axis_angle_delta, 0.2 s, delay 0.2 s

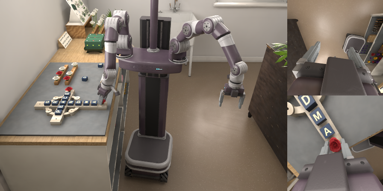R 363 -262 66, -7 -33 -94, -98 21 0, 38. L 398 504 160, 0 0 -100, 0 -100 0, 94. Base. Camera 1554 223 932, -82 -15 -55, -18 98 0

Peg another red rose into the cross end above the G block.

right position: 0.1 0.0 -0.5; rotation: -0.09 0.05 -0.99 0.4; gripper: 5.6
left position: 0.0 0.0 0.0; rotation: 0.83 -0.56 0.00 0.1
